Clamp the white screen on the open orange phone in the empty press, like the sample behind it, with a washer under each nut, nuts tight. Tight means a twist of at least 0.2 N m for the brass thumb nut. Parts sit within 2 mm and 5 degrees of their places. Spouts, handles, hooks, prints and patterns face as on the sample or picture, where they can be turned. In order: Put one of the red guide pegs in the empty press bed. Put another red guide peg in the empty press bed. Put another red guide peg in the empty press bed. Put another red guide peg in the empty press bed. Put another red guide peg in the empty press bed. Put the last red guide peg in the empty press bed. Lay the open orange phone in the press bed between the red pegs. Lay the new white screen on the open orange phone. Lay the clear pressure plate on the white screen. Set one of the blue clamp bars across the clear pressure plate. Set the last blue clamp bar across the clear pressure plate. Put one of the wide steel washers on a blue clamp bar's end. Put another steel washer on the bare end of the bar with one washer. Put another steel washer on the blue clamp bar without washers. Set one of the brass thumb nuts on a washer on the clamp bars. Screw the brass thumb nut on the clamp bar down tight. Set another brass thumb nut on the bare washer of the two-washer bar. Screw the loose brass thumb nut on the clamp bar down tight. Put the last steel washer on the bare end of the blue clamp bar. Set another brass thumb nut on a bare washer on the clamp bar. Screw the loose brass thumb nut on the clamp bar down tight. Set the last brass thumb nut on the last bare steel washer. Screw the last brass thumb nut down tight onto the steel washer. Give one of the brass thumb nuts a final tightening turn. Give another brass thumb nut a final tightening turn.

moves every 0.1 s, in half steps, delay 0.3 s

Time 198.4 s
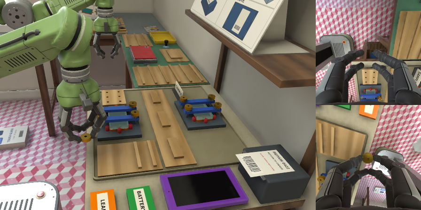C531 R457605384500600500413500451020t518481646i518517646m482505642r482494643e383563385 L453600508501600500599499517020t519519647i518482646m482482646r482518646e382560490

R490498555500442498500
R491500580500416498500
R498500500500500500500
hold
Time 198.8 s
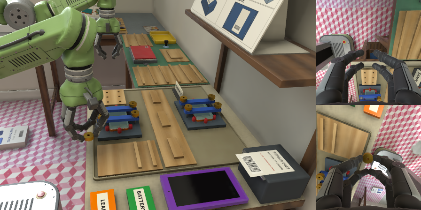C531 R457605387500600500418500443020t518481646i518517646m482505642r482494643e383563386 L454601508500600500599500517020t519519647i518482646m482482646r482518646e382560490

L500500500
hold
hold
R508500499
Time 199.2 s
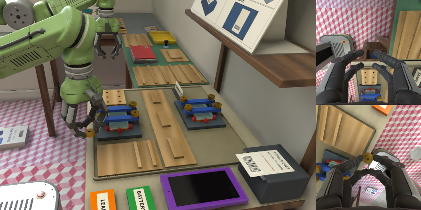C531 R457606389500600500424500436020t518481646i518517646m482505642r482494643e383564386 L453600508500600500599500517020t519519647i518482646m482482646r482518646e382560490

R524502503500498500500
R545502514500486500500e548510504 Le502498500
R550506531500472500500
R529506554500446498500
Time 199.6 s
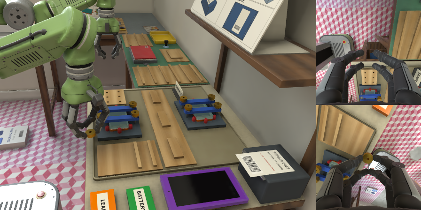C531 R458606389500600500424500436020t518481646i518517646m482505642r482494643e383564386 L453600508500600500599500517020t519519647i518482646m482482646r482518646e382560490

R498504574500424498500
R474504585501412496500
R466504588501408496500
R464504588500408498500
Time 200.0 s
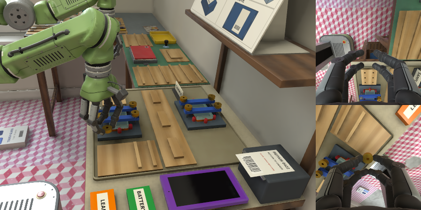C531 R466607399500600500451500413020t518481646i518517646m482505642r482494643e392564388 L454601508500600500599500517020t519519647i518482646m482482646r482518646e382560490

R464506588500408500500
R466510586500412500500
R469514579500418498500
R476514557500440498500i500479491
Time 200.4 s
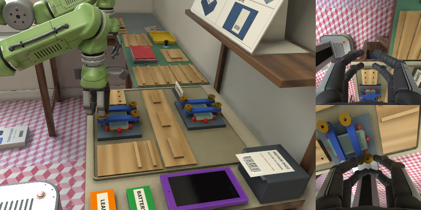C531 R460608415501600500506500400020t518481646i518517646m482505642r482494643e388564391 L453600509500600500599500517020t519519647i518482646m482482646r482518646e381560490

R486512532500464500500
R492506513502484500500
Rt500509497i500485494m500497499r500502499
R498500498t500505499i500491496m500502501r500498501
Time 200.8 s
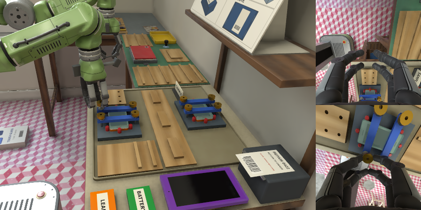C531 R454611430502600499554498416019t518481646i518517646m482505642r482494643e387563393 L453601509500600500599500517020t519519647i518482646m482482646r482518646e382560490

hold
hold
Rt500507497
hold
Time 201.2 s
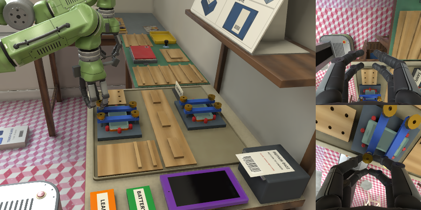C531 R454612431502600500558499418021t518480647i518517646m482507643r482492643e386563394 L453601509500600500599500517020t519519647i518482646m482482646r482518646e382560490

R500500498t500508497i499490497m500499500r500501500
R501500496e504506503
R501500496m500498499e506512503 Le502500500
Rt500509497i499489496r500502499
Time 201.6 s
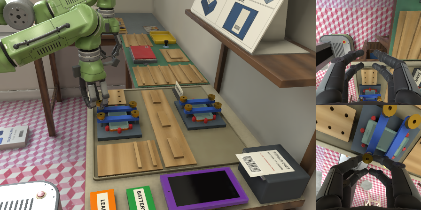C531 R454612431502600500558499418021t518480647i518517646m482507643r482492643e386564393 L453601509500600500599500517020t519519647i518482646m482482646r482518646e382560490

Ri499488496m500498499
Ri499488496m500498499
Ri499487495r500502499
Rt500509497i499487495m500497499r500503499
